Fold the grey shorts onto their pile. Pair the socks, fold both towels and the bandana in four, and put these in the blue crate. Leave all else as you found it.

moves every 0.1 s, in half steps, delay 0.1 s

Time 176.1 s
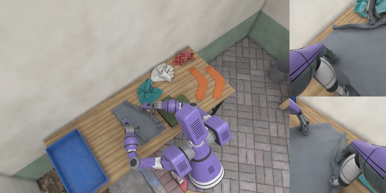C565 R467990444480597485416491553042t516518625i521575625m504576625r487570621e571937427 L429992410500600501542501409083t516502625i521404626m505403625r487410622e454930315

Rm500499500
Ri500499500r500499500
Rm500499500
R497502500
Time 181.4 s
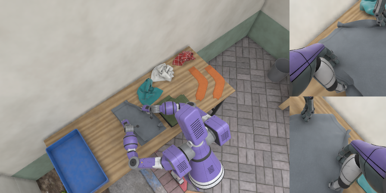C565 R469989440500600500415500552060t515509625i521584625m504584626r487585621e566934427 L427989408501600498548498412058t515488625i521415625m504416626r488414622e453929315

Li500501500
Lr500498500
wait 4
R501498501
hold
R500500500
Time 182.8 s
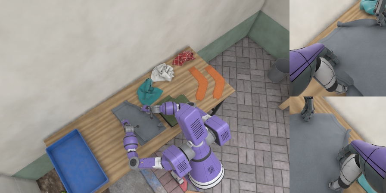C565 R470990440499600500415500552060t515509625i521584625m504584626r487585621e566934427 L427990408501600498548498412061t515491625i521415625m504415626r488414622e454929315

R500508500 L500510500
R500508500 L500510500
R500510500 L500510500
R500510500 Lm500499500
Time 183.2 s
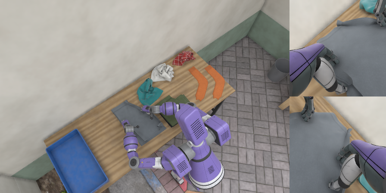C565 R470991440499600500415499552060t515509625i521584625m504584625r487585621e566935427 L427991408501600499548499412061t515491625i521416625m504416625r488414622e454930315

R500510500t501500500 L501510499t500501499i500499500
hold
Lm500498500
L500510500i500499500
Rt501503500i500497500m500498500r500497500 Lt500496500i500503500m500503500r500503500
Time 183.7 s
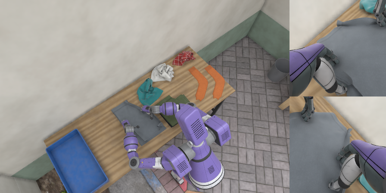C565 R469991440499600500415499552060t515509624i521584625m504584625r487585621e566935426 L427991408500600499548499412061t515492624i521416625m504415625r488414622e454930315

Rt501507500i500496500r500494500 Lt501491500i500504500m500502500r500507500
Rt501517498i500491499m500495499r500494500 L501512499t501481499i500510500m500505500
Rt502527496i500486499m500492499r500495500 Lt502474497i500515499m500508500r500506500
Rt502531494i499483498m500490499r500496500 Lt502475495i500517498m500509499r500504500
R500510500i499486498m500489499r500494500 Lt501484496i500514498m500509499r500507500
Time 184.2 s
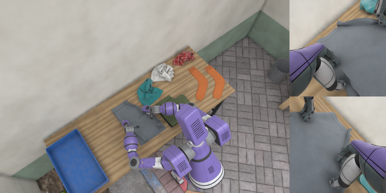C565 R469991440499600500415499552043t515521623i521577625m504580624r487579621e566935426 L427991409500600500548500412041t515477623i521421625m504420624r488421622e454930315

Rt501510497r500493500 Lt500495499i500508499m500506500r500506500
R503508500500500497500t500497501i500498500m500497500r500496500 Lt499504502i500502500m500502501r500503500
Rt499485504i501506501m500502501r500501500 Lt499514504i500496501m500498502r500498500
Rt498479505i501510502m500504502r500505500 Lt499518503i500493501m500496501r500496500
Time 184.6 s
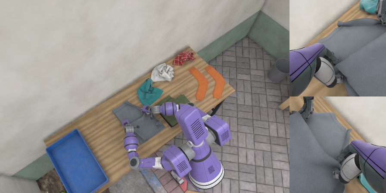C565 R469992440499600500414499552015t517539620i520566624m504572624r487572621e566935426 L427992409500600500548500412020t516464621i521431624m504428624r488427622e454930315

Rt498480504i500510502m500504502 Lt499517502i500493501m500496501
Rt499484502i500509501m500504501 Lt499513501i500493501m500496501
Rt499487501i500507501 Lt500509501i500493501m500496501
Rt500489500i500506500 Li500493501
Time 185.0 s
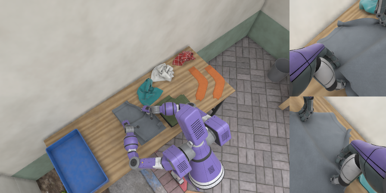C565 R469991440499600500414499552039t515521624i521574625m504575625r487577621e565935426 L427991408500600500548499412041t515483624i521427625m504425624r488424622e454930315

Rt500498500i500500501m500498500r500497500 Lt500497500i500498501m500500501r500502500
Rt501508499i500497499m500499500r500494500 Lt501487498i500504500m500502500r500506500
Rt501518498i500492499m500496500 Lt502475495i500511498m500505499
Rt502528494i500487497m500494499 Lt503467490i499517496m500509498
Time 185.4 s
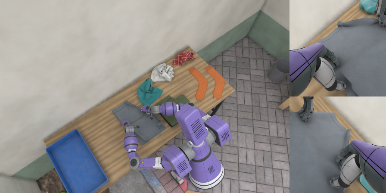C565 R469991440500600500414499552043t515517624i521575626m504576625r487574621e565935426 L427991408500600500548500412042t515483624i521426625m504425625r488426622e454930315

Rt503532490i500483496m500491498 Lt503472491i499517496m500509498r500504500
Rt503526490i500484496m500490498r500496500 L500510497t501483495i499513497m500508499r500505500
Rt501513496i500490498r500495500 L500510497t500495499r500506500
R503508500t500506499r500494500 Lt500497500i500509498m500504500r500505500
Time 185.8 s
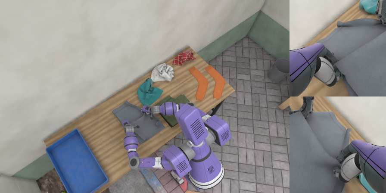C565 R469992440499600500414499552007t517544618i521563623m504569623r487570621e565935426 L427992409500600500548499412005t517456618i520436623m504434623r488432622e454930316

R503510500t500502500i499493499m500496500r500495500 Lt499501502i500507500m500503501r500505500
Rt499498501i499495499r500496500 L500512494t499504503i500505500m500501501r500504500
R503512500t499497502i500497500m500498501r500497500 Lt499505502i500504500m500501501r500503500
Rt499496502 L500514494t499504501m500502500r500503500
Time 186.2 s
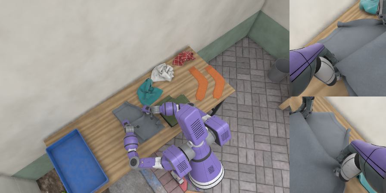C565 R469992440499600500414499552006t517543620i521563624m504566624r487564621e565935426 L427992409500600500548500412007t517459621i520438625m504436624r488438622e454930316

Rt500500501i500496499m500498500r500498500 Lt499501500i500504499r500503500
Rt501510496i499491497m500495499r500498500 Lt500494499i500507499m500503500
R503512500t502518492i499487496m500492498 Lt501486495i500511497m500505499
R503510500t503525487i499482493m500490497 Lt503475488i499518493m500508497
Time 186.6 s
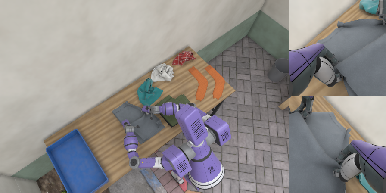C565 R469992440499600501414499552007t516541621i521562624m504565624r487561622e565935426 L427992409500600500548500412008t516462622i521439624m504438624r488441622e454930316

R504510501t503525486i499481493m500491497r500499500 L500512494t504472485i499520491m500510496r500501500
Rt503525486i499480492m500491497r500498500 Li499521491
L500512494t504473486r500501500
Rt504525486m501490497r500498500 Lt504473485i500521491m501510496r500502500
Rt504526486i501479492r500498500 Li500522491
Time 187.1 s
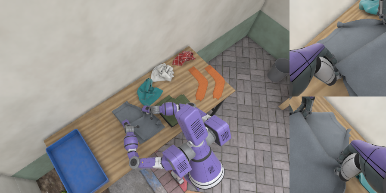C565 R469991440499600500414499552002t516544620i519561624m503562624r487560622e565935426 L427992409501600500548500412002t516458621i520440624m504440624r488443622e454930316

R503512503 Lt504472485r500502500
Rm501489496r500498500
R503512500t503527485i498478491m500489496r501497499 Li500523491m500510496
L497514495m501511496r500501500
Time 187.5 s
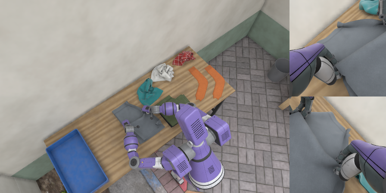C565 R469991441499600500414499552002t517544621i522561625m505562624r487559622e565935426 L428991409501600500548500412002t516457621i519440625m504441624r488445622e454930316

Lt504472484
Rr500498500 Lt504471484i503524490r500501500
Rt505528484m501490496 Lm500511495r500501500
Ri504478491
R504508504 L497510495r500501500
R503494503 L498496496
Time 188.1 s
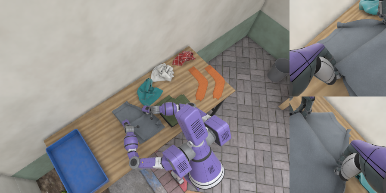C565 R469991440499600500414499551001t515544621i516560624m503561624r487557622e565935426 L428991409501600500548500412001t515457621i516441625m503441624r488446622e454930316

R500476500 L500478497
R500458500i504477491m501489496 L499458499t505470484i504524490r500501500
R500446500 L500446500500498500500m502510496
R500442500500502497500r500498499 L500442500t505470483i503525489m502511495
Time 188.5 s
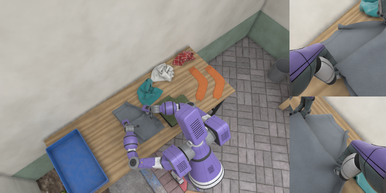C565 R469986440500600500414500552001t516544621i517561625m504560624r487557622e566933428 L428987409501600499548499412001t515457621i516440625m503442624r488447622e453928315

R499440501500504497500t504529483i502476490m501489495 L500440500t504470483i502526489r500501500
R497436500499506499500 L499436501m500512495
R501436501500506500500r500498500e495470514 L501436501
R501438501500504500500e497468516 L501436501t503469482r500501500
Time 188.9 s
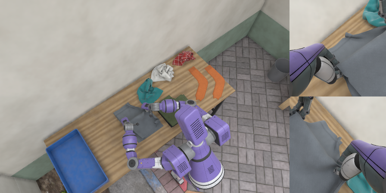C565 R469973440501600500416501554001t516544621i516560625m504559625r487556622e565928430 L428974409501600499549499413001t518457622i520440626m505443625r488448622e451924314

R503438503500506500500 L501438501i500526488
R503438503500506500500t505530483 L503438503t503468482
R503436503500506500500 L502436504
R503438503499506499500 L503438503500502500500e492472509
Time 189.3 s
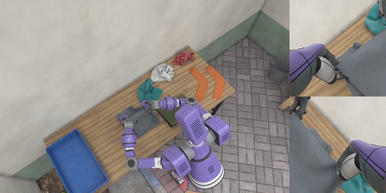C565 R469960441500600500418500557001t516544621i516560625m504559625r487555622e564922433 L428960409501600499549499413001t518457622i521440626m504443625r488448622e449919314

R503438503499506499500 L503440503500504500500i498527488m501512494
R504438504501504499500m500489495 L503438505500506500500r500501500
R506440505501504499500 L506440508500506500500
R506438508500506500500 L509438508499506501500
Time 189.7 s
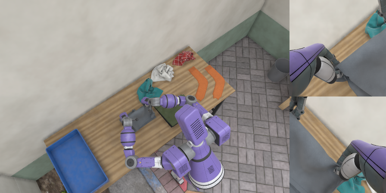C565 R470946441501600500421501561001t515544621i516560625m504559625r487555622e563916434 L429946410501600499546499411000t518457622i521440626m504443625r488449622e448914316

R509436508500506500500t505530483 L510438509499508499500t502467481
R510438509500504500500e499462510 L509438511499508499500
R512442511500504500500 L509440511500506500500
R512448511500504500500r500498500 L510448509500506500500
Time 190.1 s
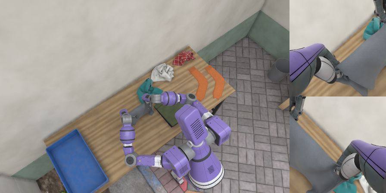C565 R472933443501600500423501563000t515544621i516560625m503559625r487555622e562909436 L431933412501600498542498409000t519457622i521440626m504444625r488449622e447910321

R509454508500504500500 L509456508
R505466507 L506466505500504500500i498528487
R504478504501502499500m501488495 L504476504
R503488503 L503488503m501512494
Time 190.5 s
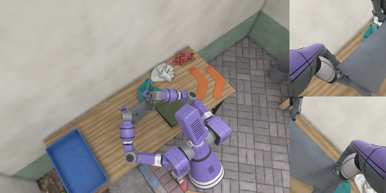C565 R474923445501600500424501565000t515545622i516561625m503560625r487555623e562903437 L433923414500600499538499408000t519457622i521440627m504444625r488449622e447906325

Ri504475489
hold
hold
Rt503531482
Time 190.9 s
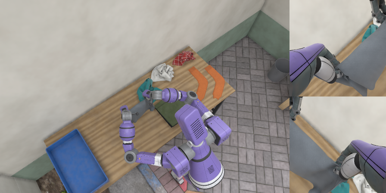C565 R474921445501600500425501566000t517544622i520561626m503559625r487554622e562902437 L433922414500600499538499407000t519457622i521440627m504444625r488449622e447906326

hold
hold
Ri499474489
Rm502488494
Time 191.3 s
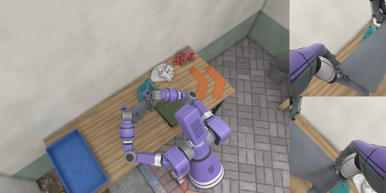C565 R474921445501600500425501566000t518545622i521561626m503559625r487554622e562902437 L433922414500600499538499407000t519457622i521440627m504444625r488449622e447906325

R500500500499500501500r500499499
hold
hold
hold
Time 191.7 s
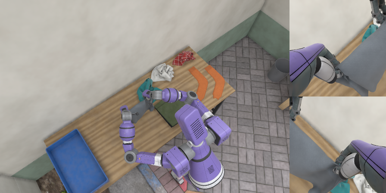C565 R474922445501600500425501566000t518544622i520560626m504559625r487553622e562903437 L433922414500600499538499407000t519457622i521440627m504444625r488449622e447906325

hold
hold
hold
hold
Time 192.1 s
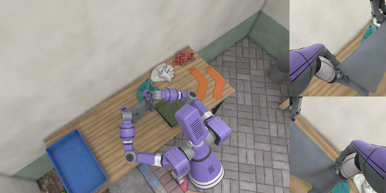C565 R474922445501600500425501566000t518544622i520560626m504559625r487553622e562903437 L433922414500600499538499407000t519457622i521440627m504444625r488449622e447906325

hold
hold
hold
hold
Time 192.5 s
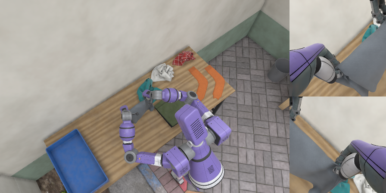C565 R474922445501600500425501566000t518544622i520560626m504559625r487553622e562903437 L433922414500600499538499407000t519457622i521440627m504444625r488449622e447906325

hold
hold
hold
hold
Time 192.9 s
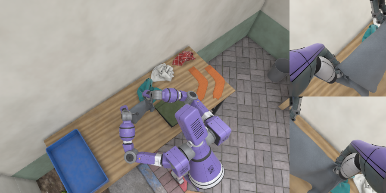C565 R474922445501600500425501566000t518544622i520561626m504559625r487553622e562903437 L433922414500600499538499407000t519457622i521440627m504444625r488449622e447906325

hold
hold
hold
hold
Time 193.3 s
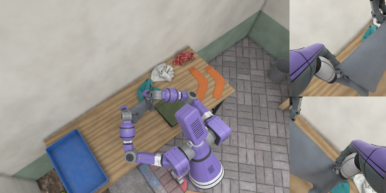C565 R474922445501600500425501566000t518544622i520561626m504559625r487553622e562903437 L433922414500600499538499407000t519457622i521440627m504444625r488449622e447906325

hold
hold
hold
hold
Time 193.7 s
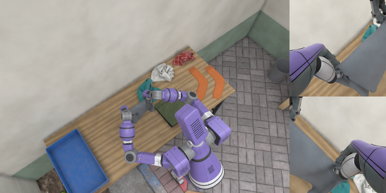C565 R474922445501600500425501566000t518544622i520561626m504559625r487553622e562903437 L433922414500600499538499407000t519457622i521440627m504444625r488449622e447906325

hold
hold
hold
hold
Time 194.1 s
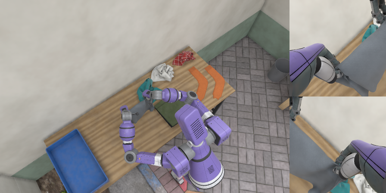C565 R474922445501600500425501566000t518544622i520561626m504559625r487553622e562903437 L433922414500600499538499407000t519457622i521440627m504444625r488449622e447906325

hold
hold
hold
hold
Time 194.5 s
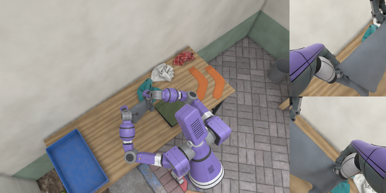C565 R474922445501600500425501566000t518544622i520561626m504559625r487553622e562903437 L433922414500600499538499407000t519457622i521440627m504444625r488449622e447906325

hold
R509498508 L509498508
R519496517 L518496519500502500500
R529494528500502500500 L529494528500504500500
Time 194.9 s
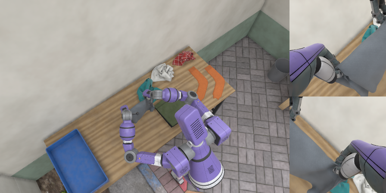C565 R475921446501600500425501566000t518544622i520561626m504559625r487553622e562903437 L434922416500600499538499407000t519457622i521440627m504444625r488449622e447906326

R535494536 L535492533500504500500e505492531
R541494541 L541492539500504500500e506490535
R544494541 L542492543
R544494544500502500500 L542496543500504500500
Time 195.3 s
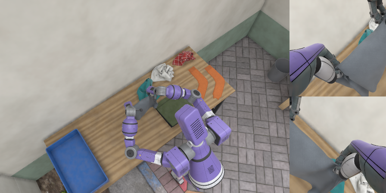C565 R483920454500600500425500567000t518544622i520561626m504559625r487553622e569903441 L442920423500600499535499406000t519457622i521440627m504444625r488449622e448905333

R545496545 L544496544501504501500
R544496544499502501500 L542494543501504501500
R544496544 L544496544500504500500
R544498544500502500500e542496513 L544498544500504500500
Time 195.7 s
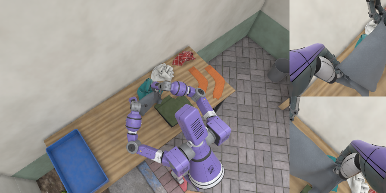C565 R493919464500600499426500568000t518544622i520561626m504559625r487553622e578904444 L451919433500600499532499405000t519457622i521440627m504444625r488449622e451904342

R545500545 L544498544503504500500
R544498544 L544496544503504500500
R544498547501502501500 L545498545501504501500
R547500550 L547500547
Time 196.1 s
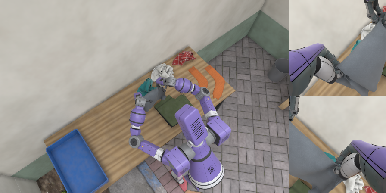C565 R503919474500600500427500568000t518544622i520561626m504559625r487553622e587904446 L461919443500600500530500404000t519457622i521440627m504444625r488449622e455904352

R551502554 L550502552501500501500
R551502554501500501500 L551500554e531488546
R553504555 L553502555503500503500e534488546
R553504555501500501500 L553504555e538492547
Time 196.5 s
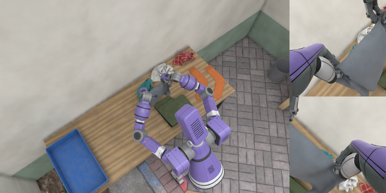C565 R514920485499600501427498568000t518544622i520561626m504559625r487553622e595905448 L472919454499600501529501404000t519457622i521440627m504444625r488449622e462902362

R551506554503500503500 L551506554e541494544
R547508550 L547506550503500500500e539494540
R542506546 L542506546504500501500e536494535
R533508535503500500500 L535508536
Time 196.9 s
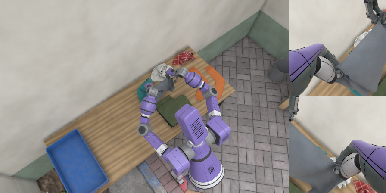C565 R524921497497600502427497568000t518545622i520561626m504559625r487553622e603905448 L483921465498600502529503404000t519457622i521440627m504444625r488449622e471900372

R528510525504500501500 L528510525503500503500r500501500
R526516513503502503500 L525516511503500503500
R527522497504502504500 L525522496504500504500
R533534478504500504500 L533534478504500504500
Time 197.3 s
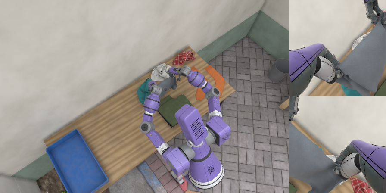C565 R531924501496600504427494569000t518545622i520561626m504559625r487553622e608907447 L489924470496600504529505404000t519457623i521440627m504444625r488450622e476900376

R539542462504500504500 L539542462506500502500
R538542457504500504500e574520480 L538542457506500502500
R533536457504500504500e567510479 L533536457504502504500
R533534457504500504500 L533534457504500504500
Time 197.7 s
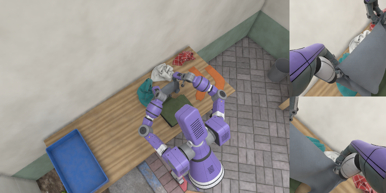C565 R538933493493599509428489568000t518545622i520561626m504559625r487553622e622912444 L497932462494599509529511405000t519457622i521440627m504444625r488450622e472909372

R533534457504500504500 L533534457503500503500
R533532457503500503500 L534534455503500503500
R534532455503500503500 L533532454504500504500
R534534455504500504500 L533532457504500504500e492522482
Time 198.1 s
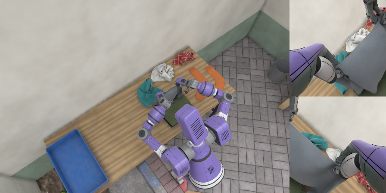C565 R545940484490599512428485568000t518545622i520561626m504559625r487553622e635914438 L504940453491599513528515405000t519457622i521440627m504444625r488450622e470916367

R533536457504500504500 L531536458503500503500
R531536458504500504500 L531538458503500503500
R530536460504500504500 L530538460504500504500
R531540458504500504500 L531540458504500504500
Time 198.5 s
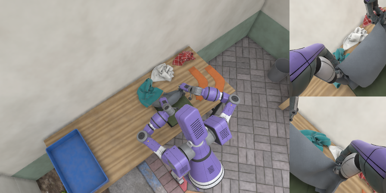C565 R552948475487598516429479567000t518545622i520561626m504559625r487553622e647912432 L511948444488598516528519406000t519457622i521440627m504444625r488450622e469922363

R530540460504500504500 L530538460504500504500
R529540461504500504500 L529538461504500504500
R529542461503500503500r500499500 L529542461503500505500e506526487
R529542461503500503500 L530542463504500504500e508524488
